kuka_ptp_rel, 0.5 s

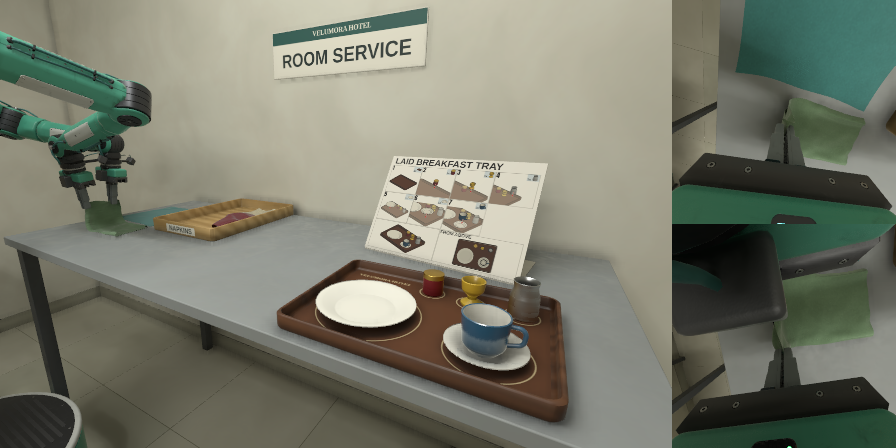R joints 73 11 -108 101 -122 70 -85, 463 64 90, 15 9 -98, 9 -99 -8, 2. L joints 64 23 -89 88 -112 86 72, 557 73 89, -7 6 -100, 10 -99 -7, 3. Torso joints 793. Base. Camera -118 -1288 335, 83 49 -25, 51 -86 0

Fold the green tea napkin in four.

R: PTP_REL {A1 -0.09, A2 10.01, A3 0.78, A4 6.38, A5 -1.59, A6 -6.73, A7 -2.66}
R: GRIP(1.0)
L: PTP_REL {A1 2.01, A2 -8.90, A3 -1.83, A4 -6.68, A5 0.02, A6 6.18, A7 2.88}
L: GRIP(0.1)
